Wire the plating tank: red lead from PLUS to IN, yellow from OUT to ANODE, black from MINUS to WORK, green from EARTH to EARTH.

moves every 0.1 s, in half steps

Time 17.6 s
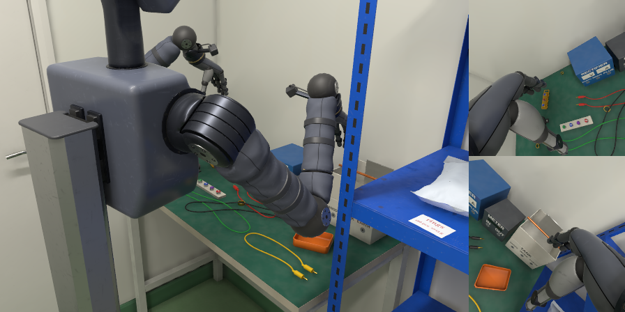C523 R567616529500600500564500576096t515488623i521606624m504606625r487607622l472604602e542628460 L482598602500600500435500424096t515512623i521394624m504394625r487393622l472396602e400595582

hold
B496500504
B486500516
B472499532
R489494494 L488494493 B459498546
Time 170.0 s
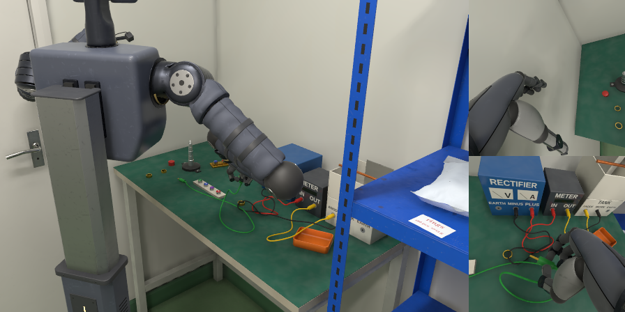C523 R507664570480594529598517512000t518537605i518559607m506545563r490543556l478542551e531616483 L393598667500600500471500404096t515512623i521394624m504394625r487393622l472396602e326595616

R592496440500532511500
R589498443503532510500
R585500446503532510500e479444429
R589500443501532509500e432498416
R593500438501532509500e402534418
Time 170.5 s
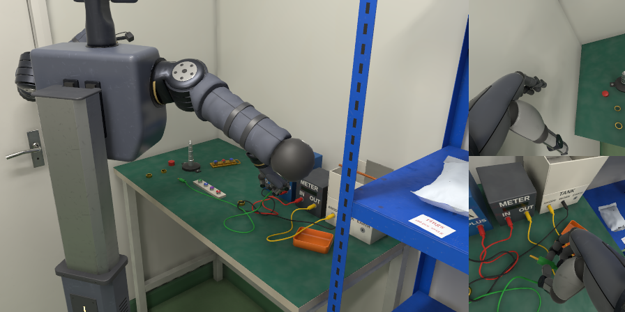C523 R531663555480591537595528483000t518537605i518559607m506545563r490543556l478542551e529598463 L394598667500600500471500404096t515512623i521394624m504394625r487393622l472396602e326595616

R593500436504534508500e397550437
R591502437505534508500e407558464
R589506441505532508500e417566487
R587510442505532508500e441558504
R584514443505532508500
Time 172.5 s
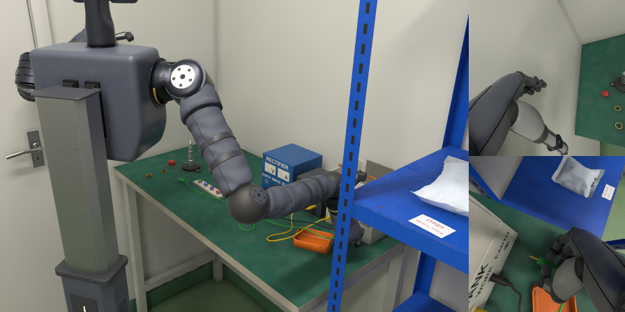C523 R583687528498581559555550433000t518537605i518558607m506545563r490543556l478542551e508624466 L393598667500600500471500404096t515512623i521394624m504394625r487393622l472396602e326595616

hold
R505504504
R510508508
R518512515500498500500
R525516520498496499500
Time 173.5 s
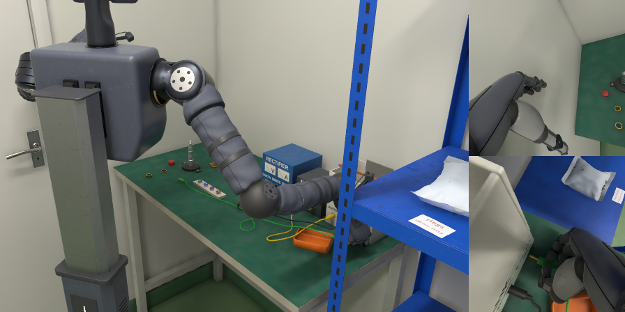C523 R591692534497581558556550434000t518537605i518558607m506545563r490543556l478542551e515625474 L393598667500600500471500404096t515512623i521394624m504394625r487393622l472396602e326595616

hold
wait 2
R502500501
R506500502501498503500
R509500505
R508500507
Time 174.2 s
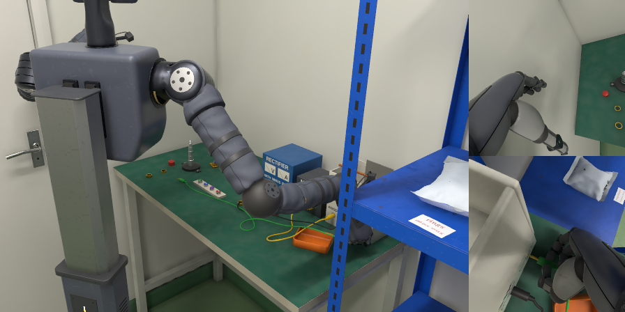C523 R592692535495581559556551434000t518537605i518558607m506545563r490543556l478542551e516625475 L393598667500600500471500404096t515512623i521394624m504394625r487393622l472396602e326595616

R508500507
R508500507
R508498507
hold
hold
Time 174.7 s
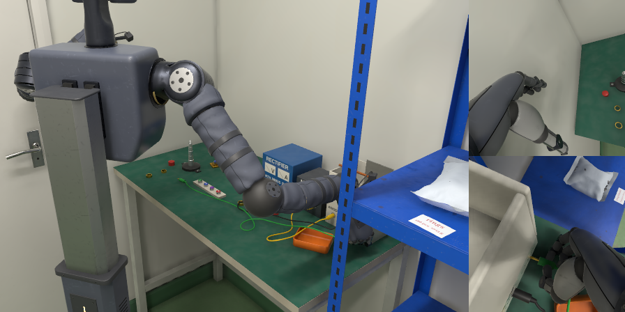C523 R593692535495581558556551434000t516537605i518559607m506545563r490543556l478542551e517625476 L393597667500600500471500404096t515512623i521394624m504394625r487393622l472396602e326595616

hold
R501498503
R496496499
R491498495
R490500492
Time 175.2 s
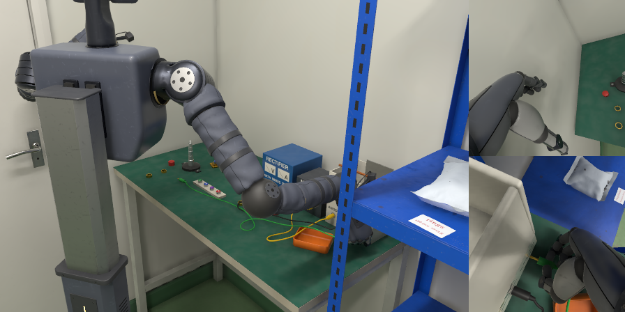C523 R592692535496581559556551434000t517537605i518558607m506545563r490543556l478542551e516625475 L393598667500600500471500404096t515512623i521394624m504394625r487393622l472396602e326595616

R491500495
hold
hold
hold
hold
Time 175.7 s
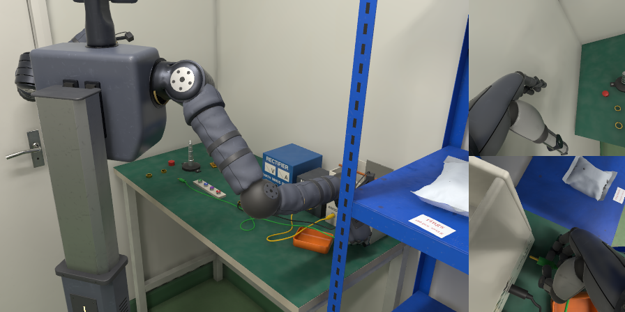C523 R591691534495581559556551434000t517537605i518558607m506545563r490543556l478542551e515625474 L393598667500600500471500404096t515512623i521394624m504394625r487393622l472396602e326595616

hold
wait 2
R504498501498504499500
R509496505497508501500
R509498505497506501500
R505500504
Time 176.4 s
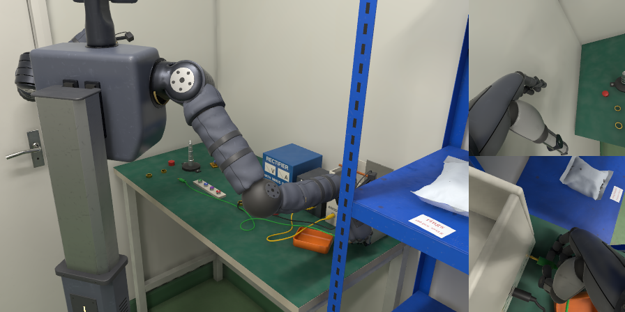C523 R592691535497582558553550432000t517537605i518558607m506545563r490543556l478542551e516626476 L393598667500600500471500404096t515512623i521394624m504394625r487393622l472396602e326595616

R501504503
R500506500
R500510500
R500510500
R501504503
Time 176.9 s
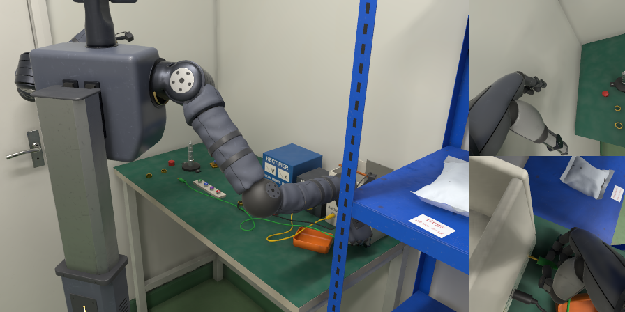C523 R592693535497582557553550431000t517537605i518558607m506545563r490543556l478542551e516626477 L393598667500600500471500404096t515512623i521394624m504394625r487393622l472396602e326595616

hold
R505496504
R509494505
hold
R506496506
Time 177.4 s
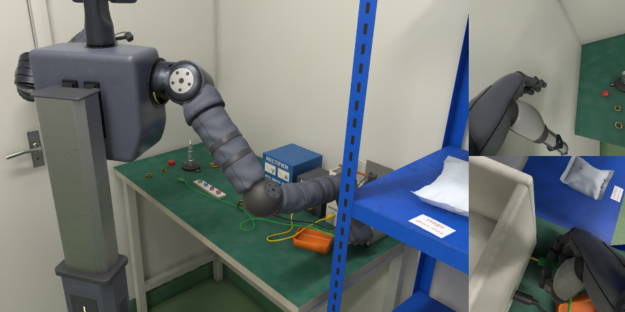C523 R593693535497582557553550431000t516537605i518558607m506545563r490543556l478542551e517626477 L393597667500600500471500404096t515512623i521394624m504394625r487393622l472396602e326595616

hold
hold
R501496503
R496496499e497494490
R491494495e497492486
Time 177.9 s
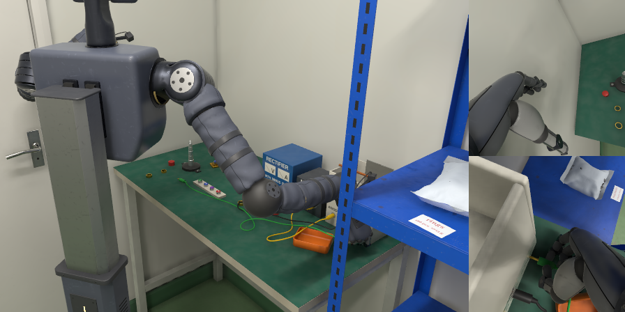C523 R592692535498582557553550431000t517537606i518558607m506545563r490543556l478542551e516626476 L393598667500600500471500404096t515512623i521394624m504394625r487393622l472396602e326595616

R491494490
R492496493
hold
hold
hold
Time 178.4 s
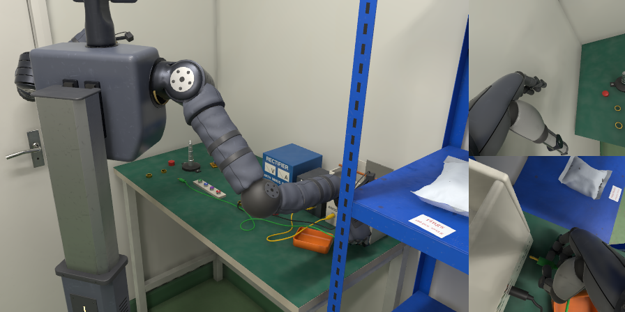C523 R591691534497582557553550431000t517537606i518558607m506545563r490543556l478542551e515625474 L393598667500600500471500404096t515512623i521394624m504394625r487393622l472396602e326595616

Rt502512495i503486490
hold
hold
hold
R505500504
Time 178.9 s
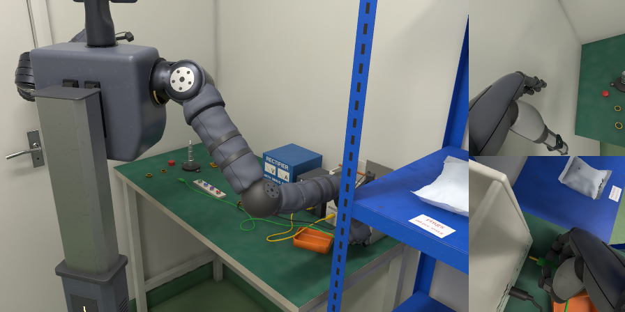C523 R591691534497582557553550431000t517537606i519558607m506545563r490543556l478542551e515625474 L393598667500600500471500404096t515512623i521394624m504394625r487393622l472396602e326595616

R509502505
R509502505
R505500504
R503494503
R502490501
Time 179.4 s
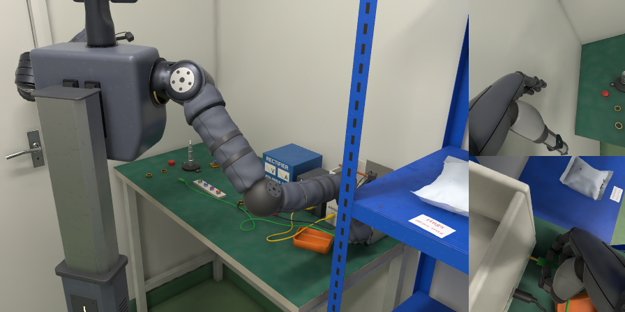C523 R592691535497582557553550431000t517537606i519558607m506545563r490543556l478542551e517625476 L393598667500600500471500404096t515512623i521394624m504394625r487393622l472396602e326595616

R502488501
R500492500
R502496501
hold
R503502503
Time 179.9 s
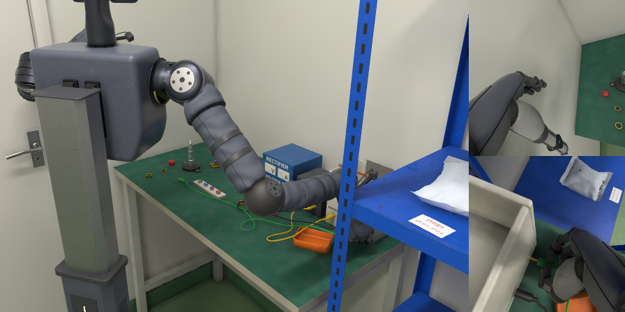C523 R593690535497582557553550431000t517537606i519558607m506545563r490543556l478542551e517625475 L394598667500600500471500404096t515512623i521394624m504394625r487393622l472396602e326595616

R506504506
hold
hold
hold
R503500503
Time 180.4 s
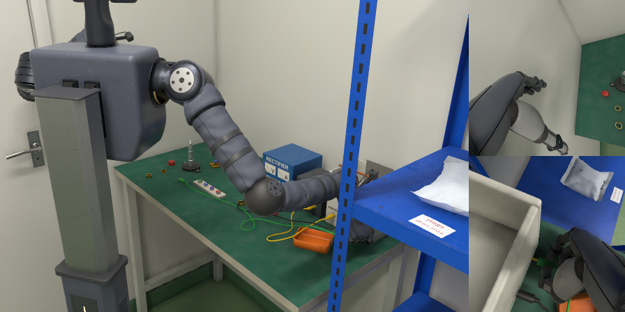C523 R593691535497582557553550431000t517537606i519558607m506545563r490543556l478542551e518625476 L393598667500600500471500404096t515512623i521394624m504394625r487393622l472396602e326595616

R504500506503500499500
R506500506503498497500
R508500507503498497500
hold
Rt504512494
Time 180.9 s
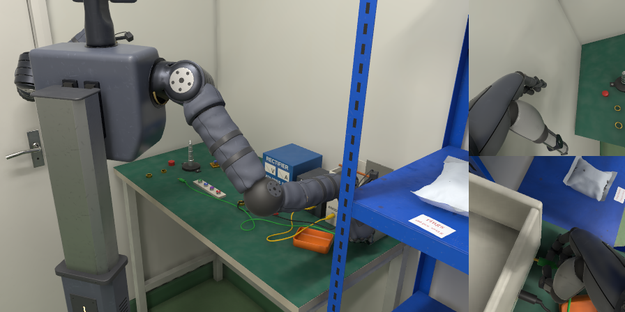C523 R594691536498581559554550433000t517537606i519558607m506545563r490543556l478542551e517625477 L393597667500600500471500404096t515512623i521394624m504394625r487393622l472396602e326595616

hold
hold
hold
hold
R505500504497504501500
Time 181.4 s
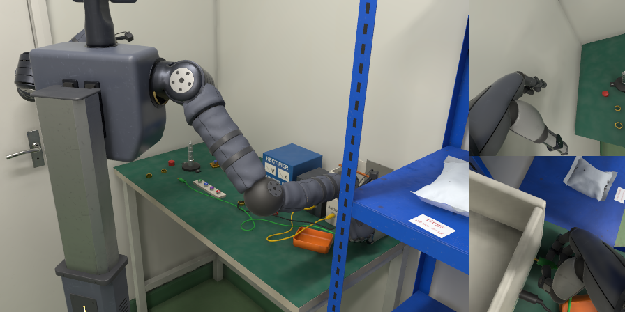C523 R594691536498581559554550432000t518537606i519558607m506545563r490543556l478542551e517625477 L393598667500600500471500404096t515512623i521394624m504394625r487393622l472396602e326595616

R508500507497508503500t504518490i504482487
R514498514494514504500t504519489i504481486
R519498518493520508500t504520488i504480485
R525498520492524510500i505480485
R530498522492522510500
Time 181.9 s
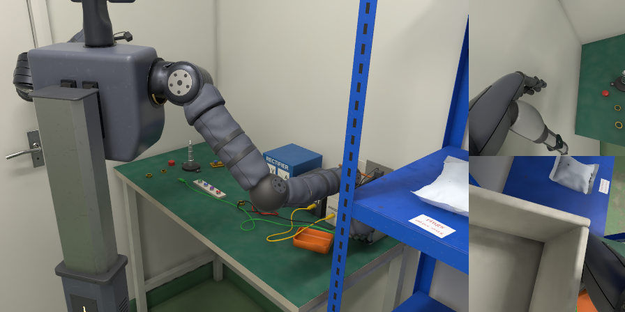C523 R596691538502585553538549421000t514537605i518558607m506545563r490543556l478542551e521626483 L393597667500600500471500404096t515512623i521394624m504394625r487393622l472396602e326595616

R529498521494516506500t506520487i504481488
R524498517497512503500
R524500515499506502500
R522500514 L508500503
hold
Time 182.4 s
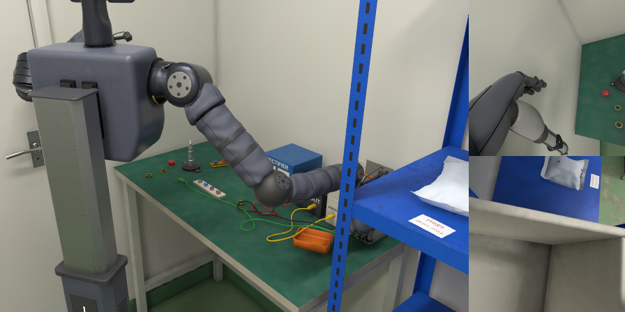C523 R597691539503586551530547417000t510539604i518559607m506545563r490543556l478542551e524626488 L392597667500600500471500404096t515512623i521394624m504394625r487393622l472396602e326595616

hold
R524500517500502500500
R526500518499504502500
R526500518499504502500
hold
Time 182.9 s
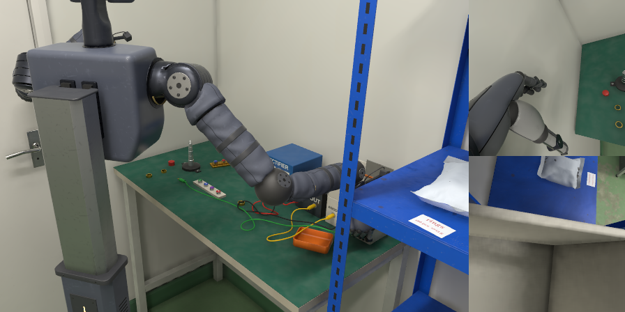C523 R597691539503587549526547416000t508540603i518559607m506545563r490543556l478542551e525626490 L392597667500600500471500404096t515512623i521394624m504394625r487393622l472396602e326595616

hold
L511502504
R522500514501496496500
R516500510505488493500
R511500504507480492500
R504500499510476491500
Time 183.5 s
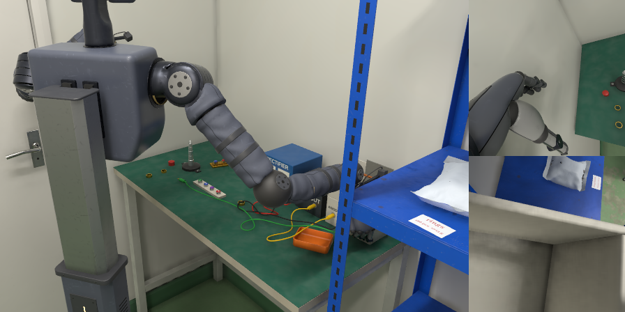C523 R597691539503586552534548419000t509539604i518558607m506545563r490543556l478542551e524626487 L393597667500600500471500404096t515512623i521394624m504394625r487393622l472396602e326595616

R499500496510476491500
R496500494510474489500e484492462
R494502494510474489500
R493502491506482494500 L502500501
R493500491
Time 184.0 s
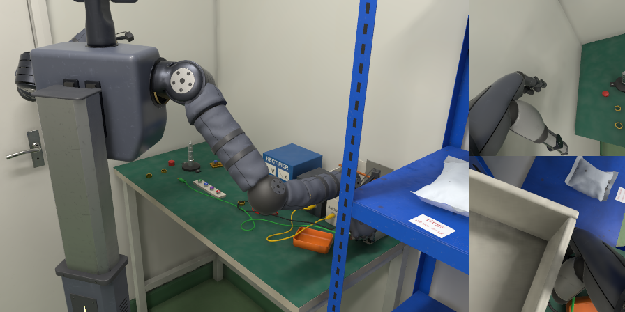C523 R596691538499581559554550433000t515538605i518559607m506545563r490543556l478542551e519625479 L393598667500600500471500404096t515512623i521394624m504394625r487393622l472396602e326595616

R494500494
R497500497
hold
R498500495
hold
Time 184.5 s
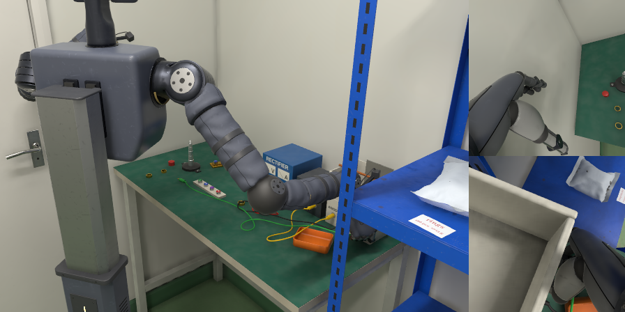C523 R596691538498581559554550433000t515538605i518559608m506545563r490543556l478542551e519625479 L394598667500600500471500404096t515512623i521394624m504394625r487393622l472396602e326595616

R498500495t504519487i505480486
R497500497t503515491i503484490 L496500499
Rt501505497i501494497
Rt500499500i500501500
Rt500498500i499502500
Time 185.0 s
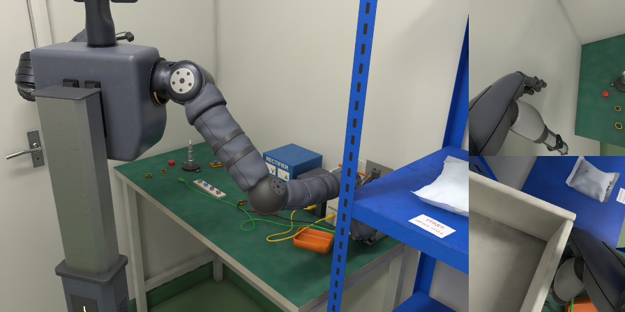C523 R596690538498581559554550433001t514536605i518560608m506545563r490543556l478542551e519625479 L394598667500600500471500404096t515512623i521394624m504394625r487393622l472396602e326595616

Rt501497500i500503500
Rt500496501i499504499
Rt501494501i499504500m500499505r500498504l500498504
Rt502495501m500500506r500499503l500499503
Ri500501500m500500506r500498506l501498506
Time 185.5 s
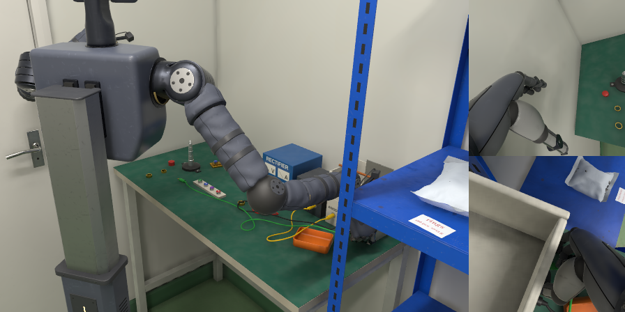C523 R596691538498581559554550433010t516529606i517565608m506544568r490542559l478541554e519625478 L394598667500600500471500404096t515512623i521394624m504394625r487393622l472396602e326595616

Rt502499500m500500506r500500504l501500503
Rr500500504l500500503
R498492499r500500502l500500502
R497482497m500500502r500500502
R494464494499500497500r500500502
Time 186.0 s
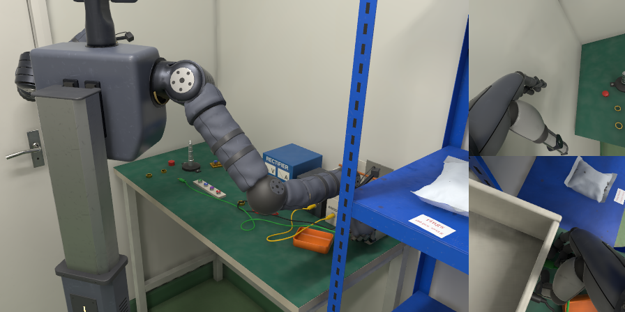C523 R595688537498581559554550432011t517529606i518565608m506544574r490541564l478540558e519625477 L393598667500600500471500404096t515512623i521394624m504394625r487393622l472396602e326595616

R486446491497500497500l501500501
R470430478488500491500r500499501
R455418467482500485500r500499501
R447416464480500484500l500499501e473472444
R449422465480500484500e478470450
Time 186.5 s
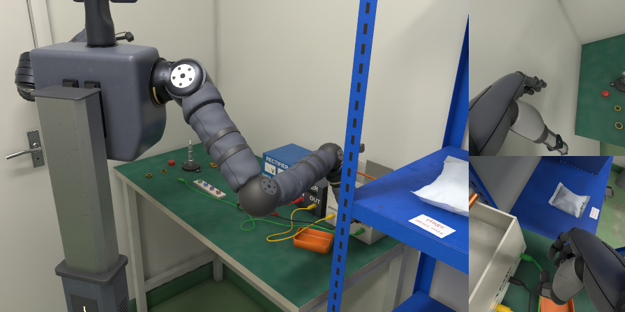C523 R585667529508588547559534427011t517529606i518565608m506544574r490540566l479539560e514619466 L393598667500600500471500404096t515512623i521394624m504394625r487393622l472396602e326595616

R463442474485500488500
R476464485490500492500
R489484494
hold
hold
R500500500
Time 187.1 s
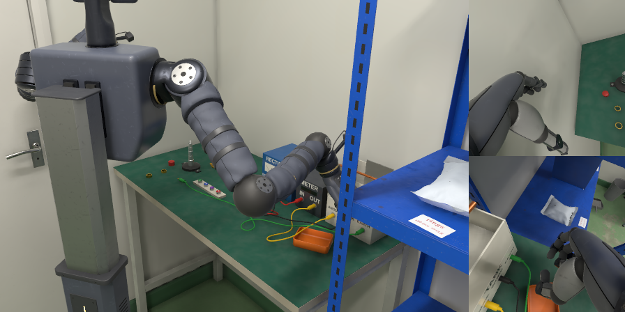C523 R581661526513590541560526425011t517529606i518565608m506544574r490540566l479539560e511616461 L393598667500600500471500404096t515512623i521394624m504394625r487393622l472396602e326595616

R497500501500498500500
R488500510500494500500t500501500
R475502523498490499500
R453502541496482499500e502498501
R435502557496476499500e504498501
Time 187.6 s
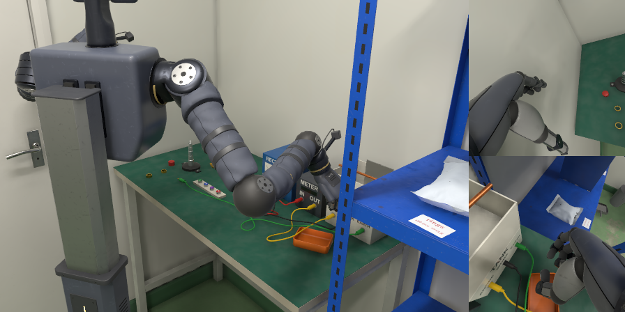C523 R573661533509591541569524431010t517529606i518565608m506544574r490540566l479539560e511616460 L393598667500600500471500404096t515512623i521394624m504394625r487393622l472396602e326595616

R422504568496472499500e509500505
R419504571497468497500e513502511
R419504571497468497500e517504517
R419504571496468499500e523508525
R417506572496468499500e525512532
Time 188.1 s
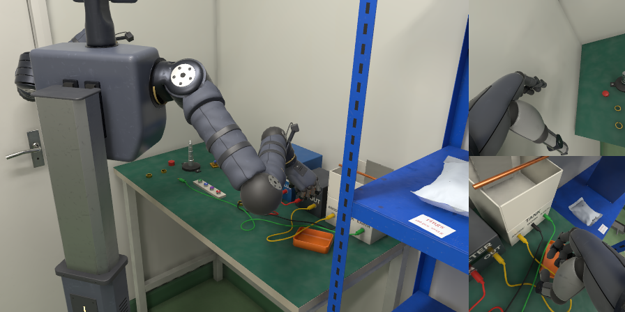C523 R550662552500592539586520454010t517529606i518565608m506544574r490540566l479539560e515617465 L393598667500600500471500404096t515512623i521394624m504394625r487393622l472396602e326595616

R417506572497468497500e526514539
R419506571499470497500e525520547
R419506571499470497500e521526554
R417506572497468497500e514532562
R417508572497468497500e505538568
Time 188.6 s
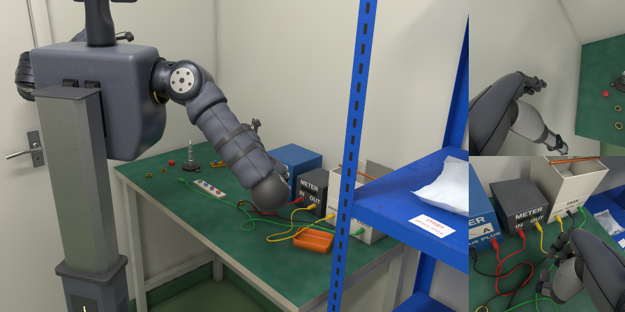C523 R527664572493593535597515480010t517529606i518565608m506544574r490540566l479539560e521624479 L393598667500600500471500404096t515512623i521394624m504394625r487393622l472396602e326595616

R417510570499468497500e496542569
R417508570499468497500e489542571
R417508572499468496500e482540572
R417508572499468496500e478538573
R417508570499468497500e474534573
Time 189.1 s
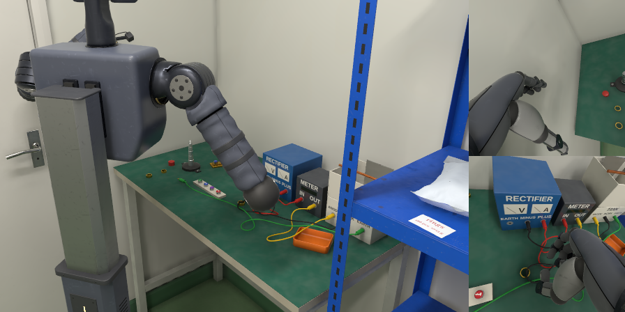C523 R504666591487594530599510510010t517529606i518565608m506544574r490540566l479539560e517635500 L393598667500600500471500404096t515512623i521394624m504394625r487393622l472396602e326595616

R417508570499470497500e472530573
R417508570501470496500e470526572
R419508571501468496500e468520571
R419506571501468496500e466516571
R417508570501468496500e464512570
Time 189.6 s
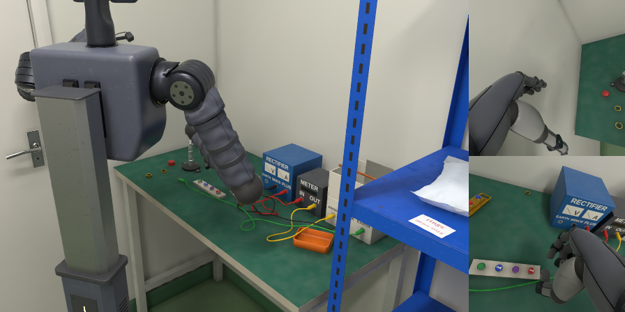C523 R481669611483595526592506539010t517529606i518565608m506544574r490540566l479539560e508642520 L393598667500600500471500404096t515512623i521394624m504394625r487393622l472396602e326595616

R417514570501468496500e466508566
R420520569501468496500e467504562
R426534565501470496500e468502552
R432546559503470497500e472500543
R440556549503470497500e478498532
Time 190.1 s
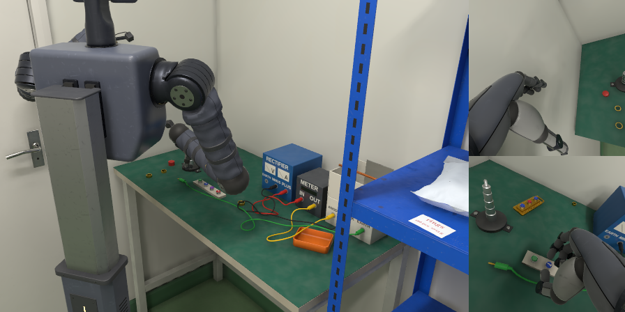C523 R460678629480596521576502564010t517529606i518565608m506544574r490540566l479539560e499643537 L393598667500600500471500404096t515512623i521394624m504394625r487393622l472396602e326595616

R452558540503474497500
R466546528503482499500
R481532517502488501500
R493516508
hold
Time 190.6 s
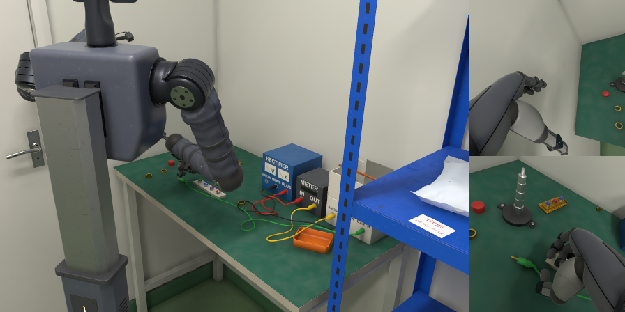C523 R453687635479596520567500574010t517529606i518565608m506544574r490540566l479539560e495643541 L393598667500600500471500404096t515512623i521394624m504394625r487393622l472396602e326595616

R501500498
hold
hold
hold
R496506505
R489512513
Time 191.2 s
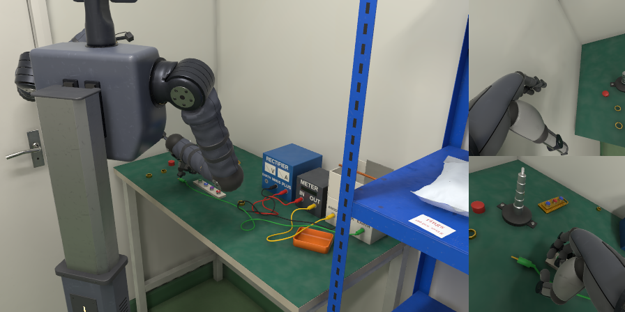C523 R453687635478596520568500574010t517529606i518565608m506544574r490540566l479539560e495643541 L393598667500600500471500404096t515512623i521394624m504394625r487393622l472396602e326595616

R478522526
R471532532
R478536526498502499500 L500500500
R489534513
R496528505
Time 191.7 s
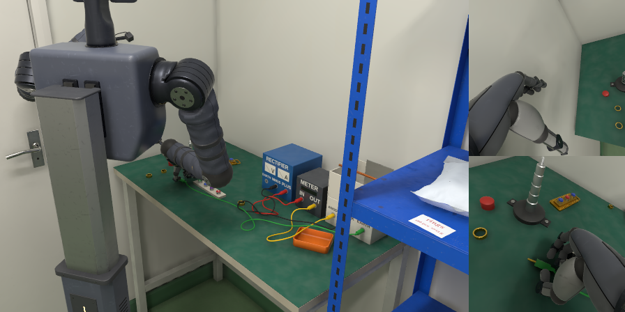C523 R447696641479596519568501573010t517529606i518565608m506544574r490540566l479539560e487643547 L393598667500600500471500404096t515512623i521394624m504394625r487393622l472396602e326595616

R500524500
R501518498
R500510500e504498501
R500504500
R500504500i500499500
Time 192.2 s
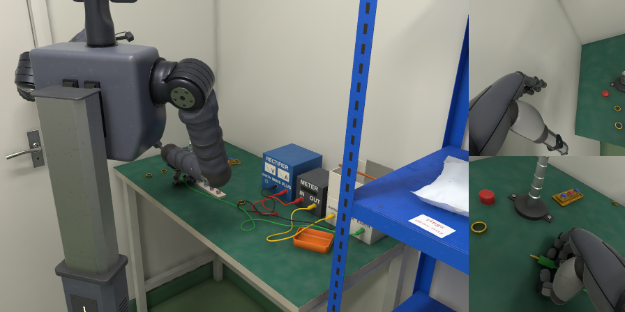C523 R447699641479596520568500573009t517530606i518565607m506544574r490540566l479539560e486643547 L393598667500600500471500404096t515512623i521394624m504394625r487393622l472396602e326595616

R500504500500500500500
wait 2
Rt501499502i500500501
R501502498t500503501i500496501
Rt500504501
Rt500504500i500495500
Rt500503500i501494500
hold
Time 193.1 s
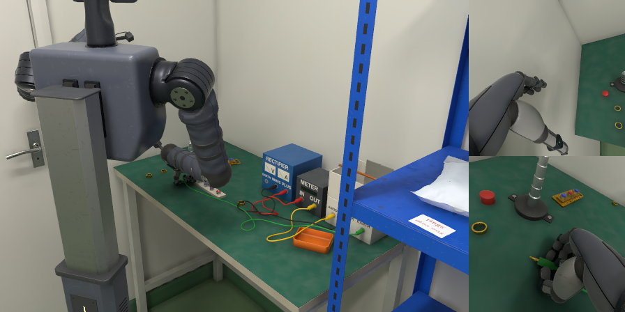C523 R447699641479596520568500573003t518533606i518560608m506544574r490540566l479539560e486643547 L393598667500600500471500404096t515512623i521394624m504394625r487393622l472396602e326595616

Rt500499500i500499500
Rt501503497i501495496m500500499r500500499l500500499
Rt501509494i502490493m500500497r500500497l501500497
Rt502514492i503487492
R500496500t501511495i502490495m500500497r500500497l501501497
